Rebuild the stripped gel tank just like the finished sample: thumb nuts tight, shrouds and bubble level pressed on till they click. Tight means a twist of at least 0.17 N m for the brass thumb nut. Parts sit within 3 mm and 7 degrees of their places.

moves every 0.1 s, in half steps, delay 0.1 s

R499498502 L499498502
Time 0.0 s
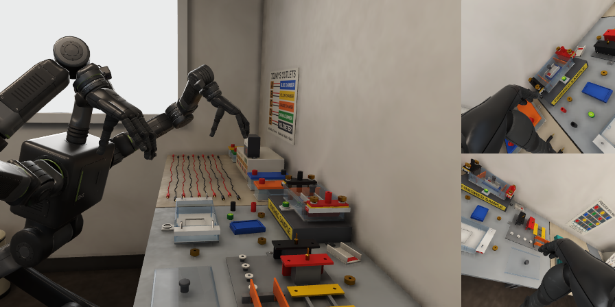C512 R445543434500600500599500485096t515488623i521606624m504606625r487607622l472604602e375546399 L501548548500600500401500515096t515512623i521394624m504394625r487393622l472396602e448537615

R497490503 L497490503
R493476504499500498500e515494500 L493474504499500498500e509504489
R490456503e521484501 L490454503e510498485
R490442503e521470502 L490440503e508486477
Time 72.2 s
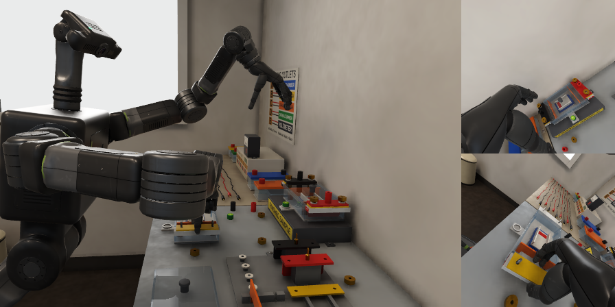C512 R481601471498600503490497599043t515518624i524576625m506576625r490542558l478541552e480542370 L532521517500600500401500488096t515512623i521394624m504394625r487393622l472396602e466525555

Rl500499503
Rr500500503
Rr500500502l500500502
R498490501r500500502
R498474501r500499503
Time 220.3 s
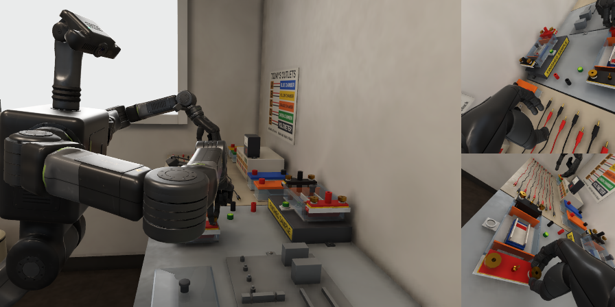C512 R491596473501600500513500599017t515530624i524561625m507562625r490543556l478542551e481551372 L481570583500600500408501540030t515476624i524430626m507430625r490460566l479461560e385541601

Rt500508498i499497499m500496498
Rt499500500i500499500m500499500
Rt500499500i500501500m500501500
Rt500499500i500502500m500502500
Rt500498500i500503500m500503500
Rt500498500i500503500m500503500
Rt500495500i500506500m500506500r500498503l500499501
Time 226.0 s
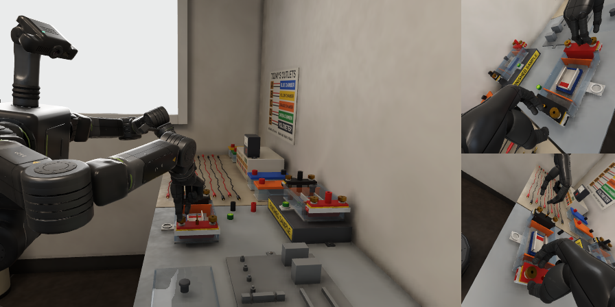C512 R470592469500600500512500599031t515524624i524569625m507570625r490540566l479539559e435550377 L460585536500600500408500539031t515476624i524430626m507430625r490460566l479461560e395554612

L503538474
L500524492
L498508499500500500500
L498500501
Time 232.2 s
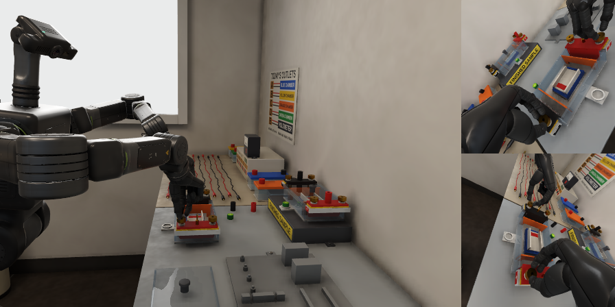C512 R470592470500600500522500598012t515533625i524561626m506560625r490540566l478539560e434538376 L461592532500600501402499521012t515467624i524440625m506439625r490460566l479461560e401529607

R498500501500396500500 L499498498499396498500
R498498501500384500500 L499500498500384500500e587488416
R498498501500376500500 L499498498500376500500
R498498501502374499500 L498500499501376502500e577472394
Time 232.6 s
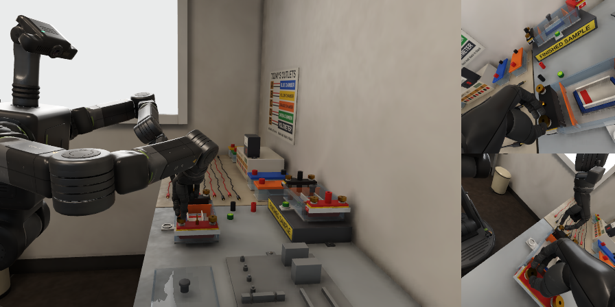C512 R470592470500600500454500589012t515533625i524561626m506560625r490540566l478539560e441546385 L462592531500600500412500452012t515467624i524440625m506439625r490460566l479461560e415528596

R499498502502406499500 L496498499502406501500e550464418
R499496502499450498500 L498496501502450499500
hold
hold
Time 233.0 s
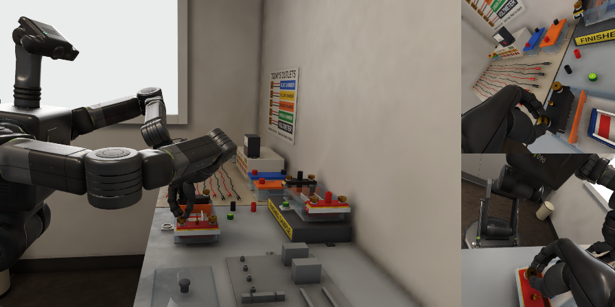C512 R470592471499600501416499554012t515533625i524561626m506560625r490540566l478539560e449548399 L462592531501600500447501415012t515467624i524440625m506439625r490460566l479461560e425523581

hold
R498508501 L498506501
R498514499500510500500 L498512501501508502500
R498512499500548500500 L499512502501546502500
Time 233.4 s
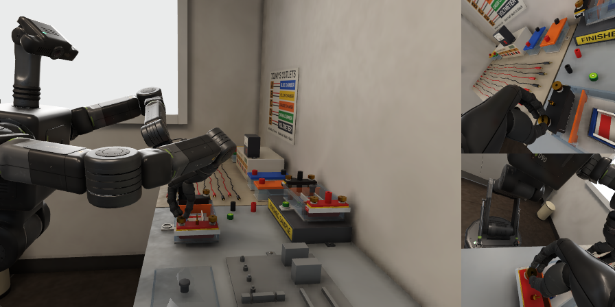C512 R470593471500600500415500553012t515533625i524561626m506560625r490540566l478539560e449548399 L462593531500600500448501415012t515467624i524440625m506440625r490460566l479461560e425523581

R499508498500590500500e463500425 L498508501499590502500e453496565
R499508496498618501500e449492406 L498506499498618501500e431500587
R499506496498624501500m500502502e446486409 L496504499498624501500m500497502
R499506498500616500500m500502502e450478424 L496504501500616500500m500496503
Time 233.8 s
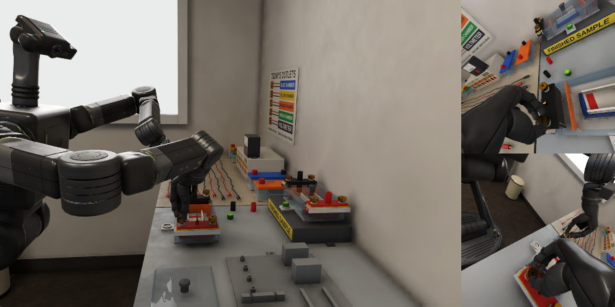C512 R470593471500600500458500591012t515533625i524561626m506559624r490540566l478539560e443547388 L462593532500600500410500456011t515467624i524440625m506443623r490460566l479461560e418522591

R499506498500608500500 L498504501500608500500t500499500
R497506497502598499500m500503503e469464461 L498504501500598500500m501494504e436506555
R497508497500590500500 L498506501498592501500
R497508497501584502500m500504503 L498506501498586501500m501493504e459496526
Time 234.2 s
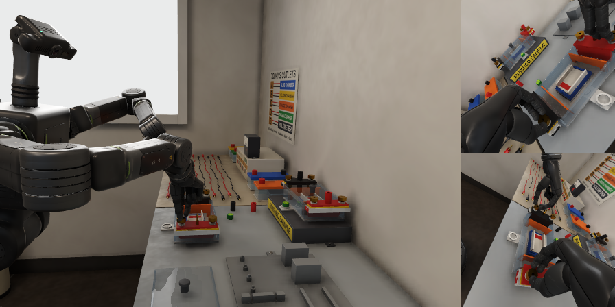C512 R470593471501600500526500597012t515533625i524561626m506559624r490540566l478539560e435542376 L461593532500600501403500524010t515467624i524440625m506443624r490460566l479461560e404524605

R498508499501582502500e500510500 L498506501498582501500m501492504
R498508499501580502500 L500506500500578500500m501491504
R499508498500578500500 L500506500500576500500e500532508
R499508498498576501500 L502506499501576502500t500501500m501490504e507558511
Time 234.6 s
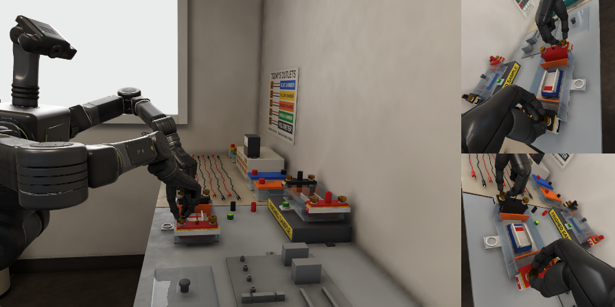C512 R470593471500600501571499570012t515533625i524561626m506560625r490540566l478539560e434541376 L461593532500600501428499570010t515466624i524440625m506443624r490460566l479461560e398524608

R499508498499582502500m501504502 L502506499499582502500e520586505
R498508499499590502500 L500506500499592502500i500500501m500489505e531586493
R498510499501602502500 L499506498498602501500m500488505
R498508499501612502500 L499506498499614502500
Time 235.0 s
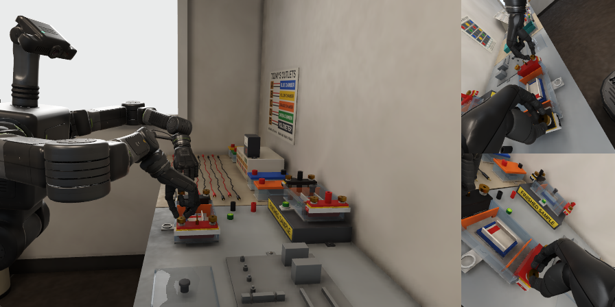C512 R470593471500600500597500523012t515533625i524561626m507561625r490540566l478539560e440541384 L461593532500600501476499597011t515467624i524440626m506442624r490460566l479461560e401536609

R498510499499620502500m500503502e552484614 L501508498501622502500
R498510499499626502500e543446621 L501508496501628502500m500488504
R497506497498610501500e527426605 L499504496501610502500
R495500497498568501500m499502503e510438566 L499498496499566502500i500500499
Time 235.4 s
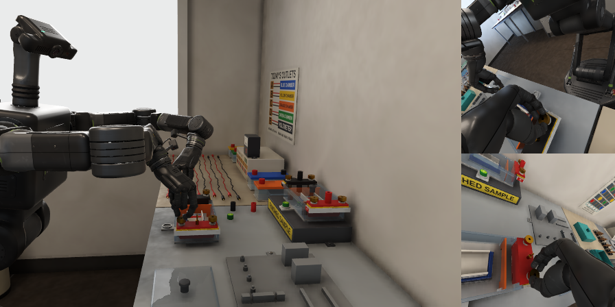C512 R470593471500600501590500456013t515533625i524561626m507562625r490540566l478539560e450537403 L462593532501600501543499590012t515467624i524439626m506441625r490460566l479461560e415542598

R495494497499510502500e496452516 L497494497500510500500m501488504
R495496495501446502500m499501502e483466459 L495494497502446499500m501490504
R495498495501400502500 L493496498502402499500m501500500
R495498495500380500500 L496496499500380500500m500508497e420486572
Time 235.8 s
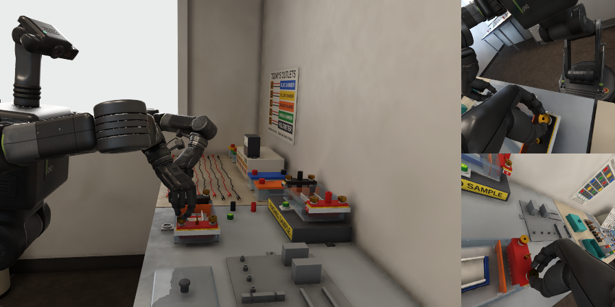C512 R470592471500600500587500450012t515533625i524561626m506561627r490540566l478539560e450527409 L462592532500600501548499588018t515467624i524439625m507429629r490460566l479461560e417542596

R497498497500378500500m500501500 L498498499498378499500m499510496
R499500498502388499500 L499496498498386499500
R499500498502398499500m500499499 L498496499498396499500
R499498498502406499500m500498499 L497496497499406498500m500501500e460464521
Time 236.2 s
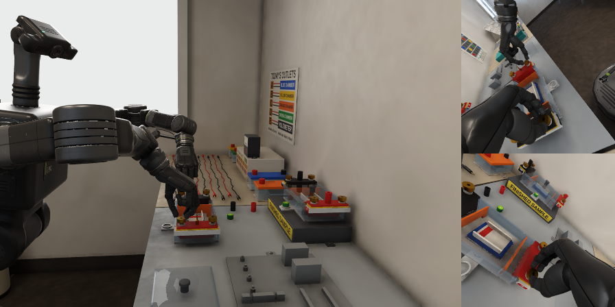C512 R470592471499600500597501525013t515533625i524561626m506562627r490540566l478539560e442528389 L462592532500600501473499596013t515467624i524439625m506439625r490460566l479461560e403539608

R499498496502412499500 L497498497499412498500
R499498498502414499500m501498499e471502462 L497498497500414500500
R499498498502416499500 L498500499498416501500e503506497
R502498499500418500500 L500498500500418500500
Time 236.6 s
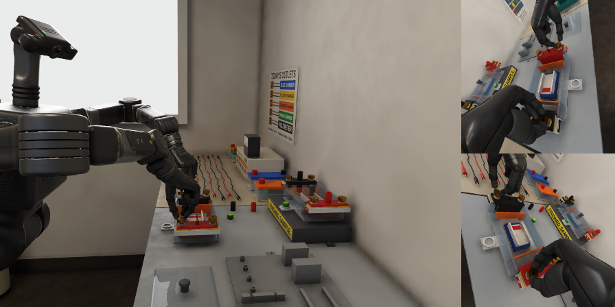C512 R469592470499600500566501575012t515533625i524561626m506560626r490540566l478539560e434530377 L461592532500600501424499566013t515467624i524439625m506439625r490460566l479461560e397533611

R502498499500420500500 L500498500499418498500
R500498500501416498500e512538507 L500496500499414498500
R498498499502410499500 L499498498499410498500
R498498499502406499500 L499498498500408500500
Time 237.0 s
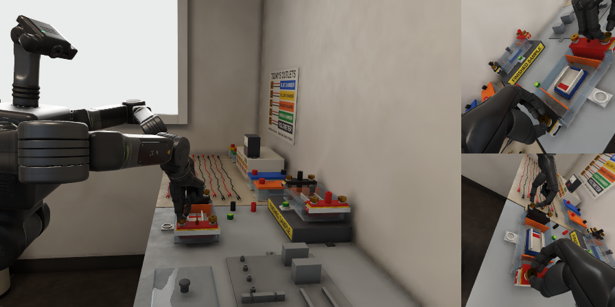C512 R470592470500600500518500598012t515533625i524561626m507560626r490540566l478539560e434533377 L461592532500600500401500516013t515467624i524439625m506439625r490460566l479461560e402535608

R498498501500394500500 L499498498500396500500
R499500502500384500500 L499498498500384500500e590496413
R499498502500376500500 L499500498500376500500e589476399
R499498502502378499500 L499500498501378502500e573442395
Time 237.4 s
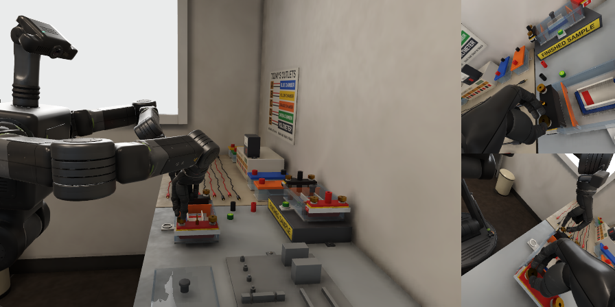C512 R470592470500600500450500587012t515533625i524561626m507560626r490540566l478539560e442541385 L462592532501600499414500449013t515467624i524439625m506439625r490460566l479461560e416534597

R498504501500414500500 L498504499502414501500e546440419
R498510501500464500500 L496508501502464501500
R498512499498532499500 L494510502501532502500e487484512
R497508497498586499500m500501501e465496427 L494508502499584502500
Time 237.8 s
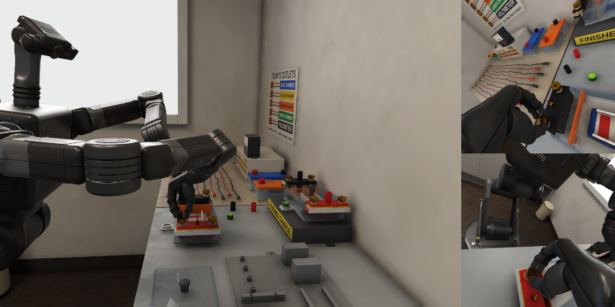C512 R470593471499600501417499555011t515533625i524561626m507559625r490540566l478539560e448543399 L462593531501600501446501416012t515467624i524439625m506440624r490460566l479461560e425526582

R499508496498618499500m499502501e452486407 L494506502499616502500t500499500m500498501e431510587
R499508496498626501500m499503502e443476406 L496506501501626502500t500493498i499502499m500500501r500500499l500500499
R499508498500616500500e451470428 L498504501500616500500t501487496i499505499m500502500r500500497l501500497
R499506498500602500500m500503502e460448451 L500504500500602500500t501485495i499507498m500503499
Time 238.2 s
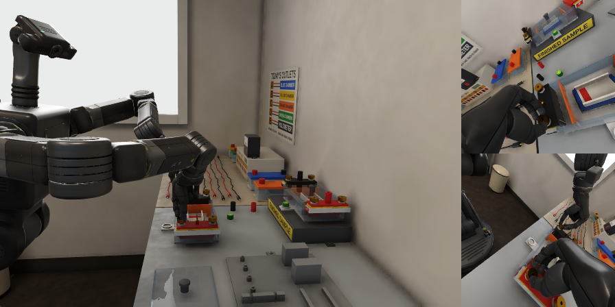C512 R470593471500600500475500597011t514533624i524561626m506559624r490540566l478539560e441540384 L461593532500600501404500473008t516465624i523440625m506443623r490460565l478461559e414526596

R499508498500590500500m500504503e470434473 L500504500500590500500t501489496r500500497
R498508499500584500500e478434487 L501504502498586501500t500492497i500503499m500501500r500500497l501500497
R497508497500578500500t501500500m500505503e484450494 L501504502498578501500t501495498i500501499m500498501
R495508497502574501500e491458506 L501504502498574501500t501497499i499500500m500497502r500500497
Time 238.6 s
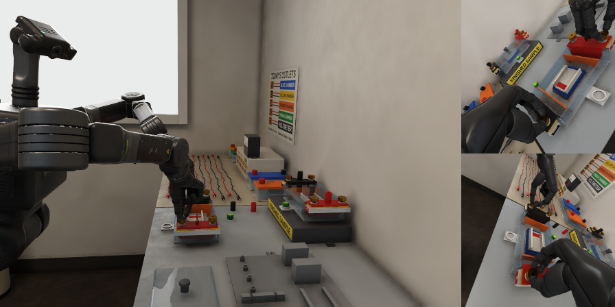C512 R470593471501600499532500595011t514533624i524561626m506558624r490540566l478539560e435529378 L461593532500600500405499531004t515462623i524442624m506445623r490460562l479461556e402528606

R496508499502574501500m501506503e499464513 L501504502500574500500t500499500m500496502r500499497l500499498
R496508499501576502500 L502504501500578500500i500500501r499499498
R496508499501578502500 L502504501500578500500i500501500e502532506
R498508499501582502500m501505503 L504504501498582499500i501500500r499498499l500499500e511558503
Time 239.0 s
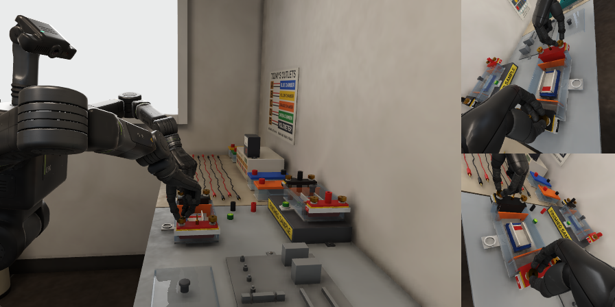C512 R470593470500600500573500568012t515533624i524561626m506560625r490540566l478539560e434522380 L461593532499600501431499572005t515462623i523441625m506444623r490459559l479460553e398528609

R498508501500590500500 L502504501498588499500t500501500m500496501r500499500e524578496
R498508501500594500500 L502504501498594501500i500498501r500499501l500500501e540572481
R496508501501604502500 L502504499500606500500t500502501m501496502r500500503l500501502
R498504501502614501500m499502502e547494603 L502504499500618500500t500499500i500501500m501498501
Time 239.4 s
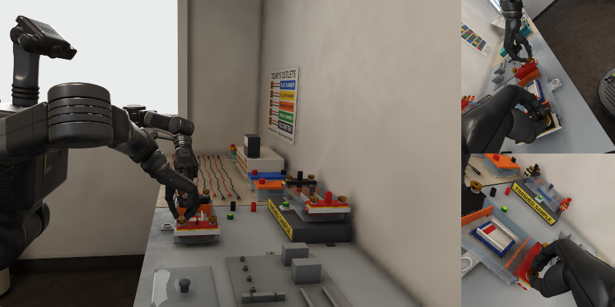C512 R470594471500600500599500516013t515534624i524561626m507564627r490540566l478539560e440521389 L461593532500600501481499598006t516463623i523441625m506443623r490458559l478459554e402540608

R498504501500624500500i500499500m499498499 L500504500500626500500t500495498i500503499m500501500r500500501
R498504501499626498500m499496498e537506614 L500504500498626501500t500497499i500502500m500500501r500500498l501499498
R497502503499596498500 L500504500498596501500t500499500i500501500
R497502503499550498500i500499499 L500504500498552501500l500499499
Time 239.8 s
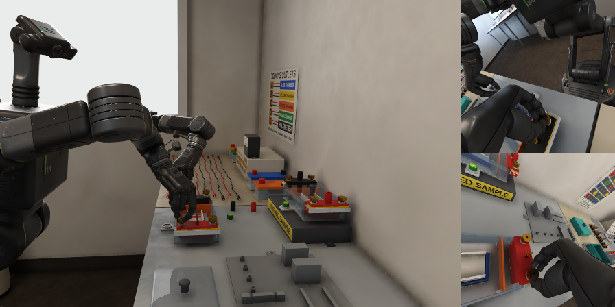C512 R470594470500600500581500441012t513534624i524561626m506562626r490540566l478539560e448521408 L462593532500600500557500582005t516462623i523441625m506443624r490459560l479460554e416545597

Rt503499501m500498499 Lm500498501
Lt499501500r500500501l500501501
Rt504499501m500497499 Li500499500r500500502l501501502
R498502501 L499502502t500502500m500497501r500500503
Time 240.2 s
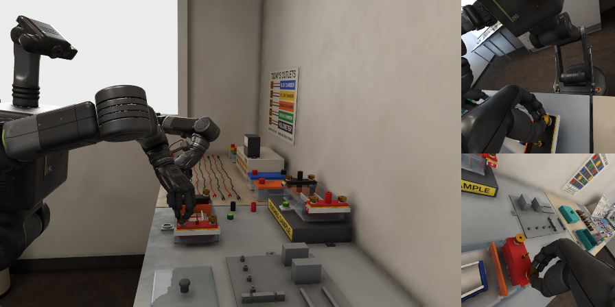C512 R470594471500600500573500432012t514534624i524561625m506562626r490540566l478539560e450521414 L462593532500600500567500574005t516462623i523441625m506443624r490459559l478459554e420545592

R498496501t504498500m500497499 L498496501l501500502
R498490501502488499500i500499500 L498492501500486500500t500502501r500501502l500500502
R498492501502446499500t503498500e486486456 L498492501499444498500t500503501m500497501r500501504l500501504e465490539
R498494501502404499500t500499500e474488420 L496494501501404498500m500499501l500501503e438486562
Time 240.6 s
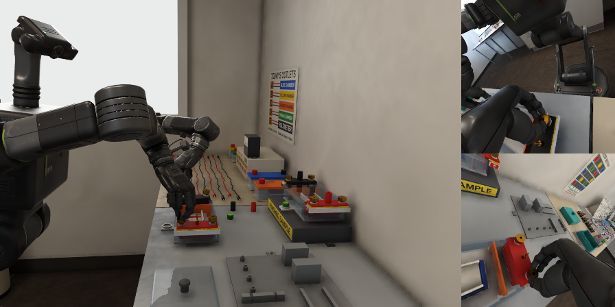C512 R470593471499600500577500436013t517533624i524560625m506561626r490540566l478539560e449521413 L462593532499600500563500578009t515464624i523440625m506441625r490459562l479460557e420545593

R496496499502378499500t498500500m500497498 L494496502499380498500r500500502l500500502
R496496499502376499500t498501500i500501500e455512382 L496496499499376498500r500500501l500500501
R497498497501386498500t498501500m501500500 L498498499498386499500e431474550
R499498496501398498500m500501501 L499496498498396499500
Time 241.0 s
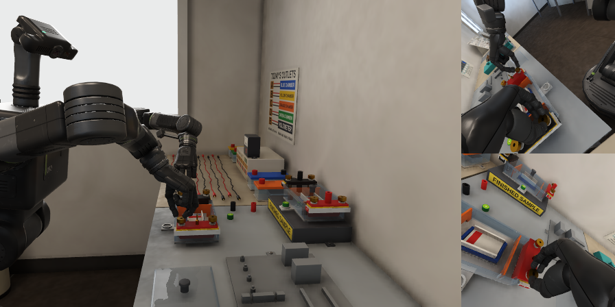C512 R470592471499600500600501507011t516533624i524560625m506558624r490540566l478539560e443520395 L461592532500600502492498600011t515466624i523440625m506440625r490460565l478461559e407542605

R499498496502406499500m500502501e457502433 L499496498498406499500e457460524
R501498498500414500500 L498496499498414499500
R499498498500418500500 L498498499500418500500
R499500498500420500500 L498500499500420500500e500498500
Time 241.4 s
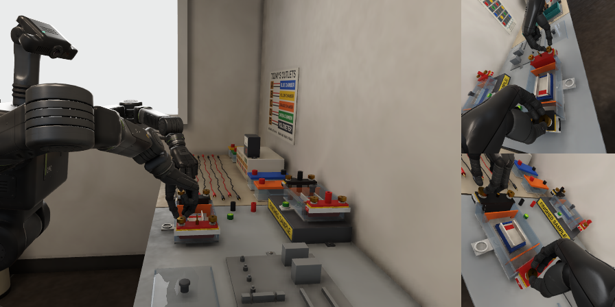C512 R470592470500600499581500558012t515533624i524561625m506560625r490540566l478539560e435521382 L461592532500600501441500581011t515466624i523440625m506440625r490460566l478461560e398535611

R501498498502424499500 L499498498500422500500
R502498499502428499500e501532487 L499498498499426498500
R500498500502428499500e510564491 L499498498499426498500
R498500501500420500500e521586501 L499498498499420498500
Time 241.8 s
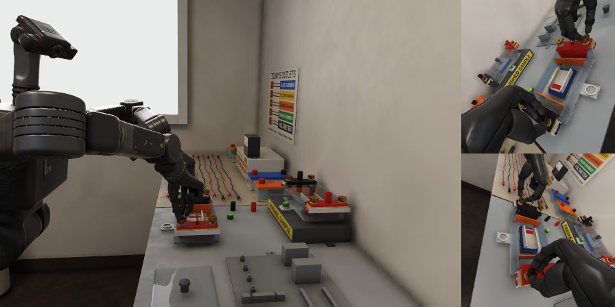C512 R470592470500600500538500592012t515533624i524561625m506560625r490540566l478539560e433524378 L461592532500600501407500536011t515466624i523440625m506440625r490460566l478461560e399535610

R499498498500412500500e526596513 L499498498500412500500
R498500499500402500500e534586532 L499498498500404500500
R499498498502390499500 L499496498500392500500
R498500501502380499500 L498500499500380500500
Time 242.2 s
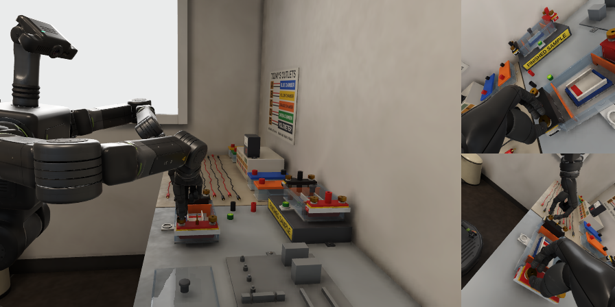C512 R470593470500600500480500598012t515533624i524561625m506561625r490540566l478539560e438540380 L461592532500600500402500478011t515466624i523440625m506440625r490460566l478461560e409533602

R499496502500374500500 L498500499501374502500e585468394
R499500502500392500500 L498502499501392502500e563458406
R499506502499432498500 L498504501502432499500
R498510501499492498500 L496510501502490499500
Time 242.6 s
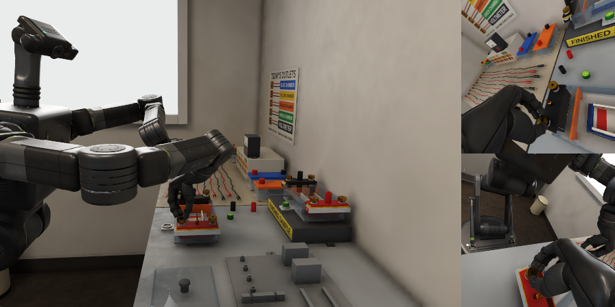C512 R470593470499600501418499558012t515533624i524561625m506560625r490540566l478539560e447546396 L462593531500600500444500417011t515466624i523440625m506440625r490460566l478461560e424529585

R496508499498556499500e479498454 L496510501501554502500e477494535
R498508499498602499500e461492417 L496508501501600504500e445492571
R499506498498622499500m500502502e449486406 L496506501499624502500e421500590
R499506498498624501500 L496506501501624502500m501497502
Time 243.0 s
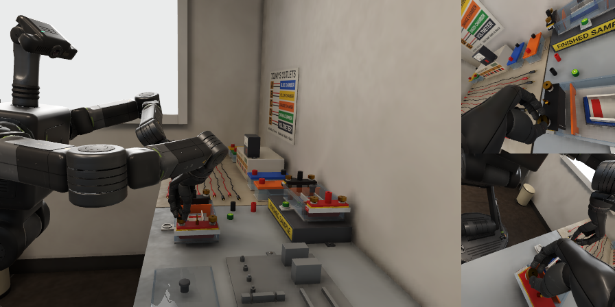C512 R470593471500600500445500583012t514533625i524561625m506559624r490540566l478539560e445545391 L461593532500600501418501443010t516466624i523440625m506442624r490460566l478461560e421527589

R499506498500614500500m500503503 L496506501500614500500t499501500m501495502
R499506498500602500500e461468448 L498504501500604500500m501494503e424514564
R498506499502594499500 L498504501498596501500
R497508497501590502500m500504503 L498504501499592502500t499501500m501493504
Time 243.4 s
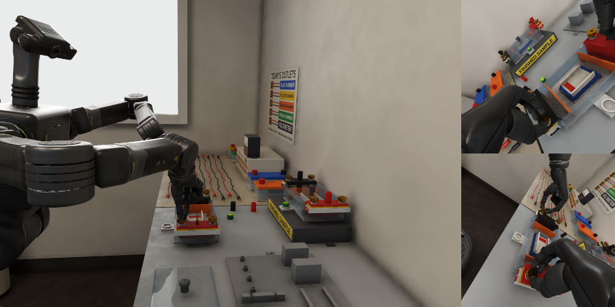C512 R470593470500600500506500600012t514533625i524561625m506558624r490540566l478539560e436541378 L461593532500600501400500504010t516466624i523440625m506443623r490460566l478461560e406529604

R495508497501588502500m500505503 L498506501499588502500m501492504
R498508499501584502500t501501499 L500506500498586501500t499500500
R496508499500582500500m500505503 L500506500498582501500t500499500m501491504
R498508499500580500500t501501500m500505504 L500506500498580501500i501500501m501491505
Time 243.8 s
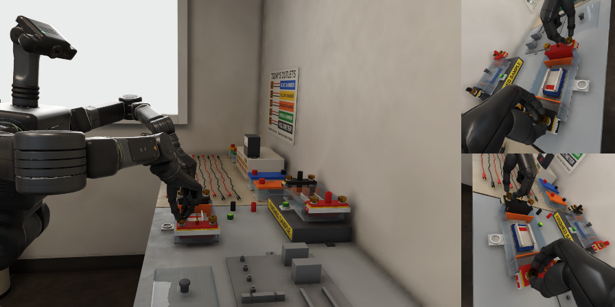C512 R470593470500600500564500577011t515534624i524561625m506559624r490540566l478539560e434536376 L461593532500600501423499564011t515467624i523439625m506443623r490460566l478461560e398530610

R498508499500584500500 L502506499500582500500m501490505
R498508499501588502500t500499500 L501506498498588501500m500490505
R498510501501594502500t500499500m501506503 L501506498498594501500i500501500m500489505
R498510501501602502500 L501506498498604501500
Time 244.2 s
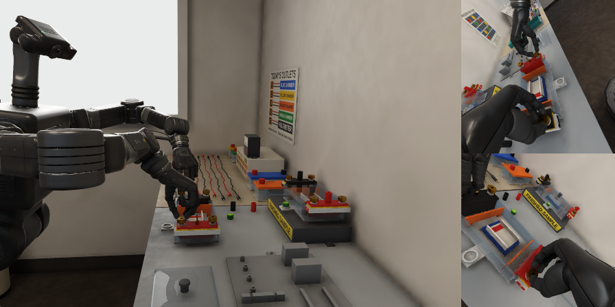C512 R470593471500600500595500531011t515534624i524561625m506559625r490540566l478539560e439536382 L461593532500600501467499594011t515466624i524439626m506442624r490460566l478461560e400534609

R498510501501614502500e554500606 L501506498498616501500m501488505e571528449
R496510499501624502500m500506503e549486617 L501506498501626502500i499501499
R496510499499624502500e536452623 L501506496501626502500m501487505
R498498501499594498500m500501500e519446592 L499502496499594502500
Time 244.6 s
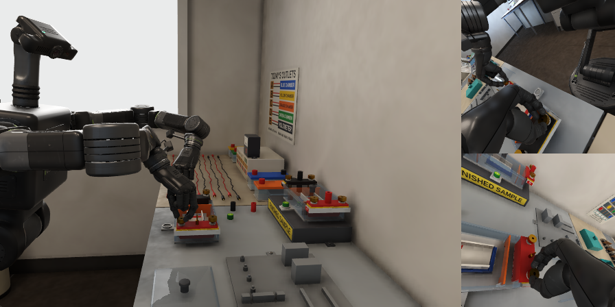C512 R470594471499600501591501458014t515533624i524561625m507565628r490540566l478539560e449536400 L462593532500600501540499591011t515466624i524440626m506441624r490460566l478461560e412540601

R498490499m500498499 L499496496498548501500
R497488497499482498500t501500501m500497499 L497494497500482500500m501487505
R497492497500424500500t500499500m500496498e480482441 L496494495499426498500m501488505
R497496497500388500500t500501500m500496498e467488401 L495498497499388498500m500498501
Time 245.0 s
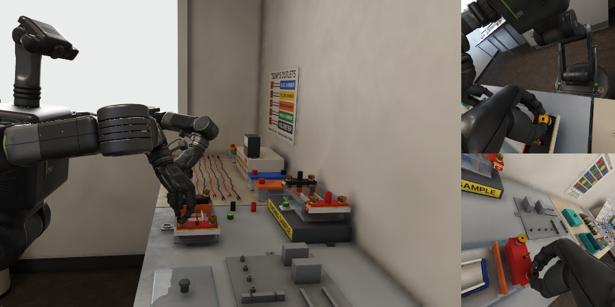C512 R470593471500600500581500442014t515533624i524561625m507564627r490540566l478539560e451529410 L462593532500600501557499582016t515466624i523440625m507431629r490460566l478461560e419540594

R498496499502378499500 L496496501499376498500i500499500m499508497
R498496499502384499500t500501500e451510389 L498496501498382499500m499510496e424472556
R499498498502396499500 L499496498498396499500e442462537
R499498498501406498500 L499498498499406498500m500504498
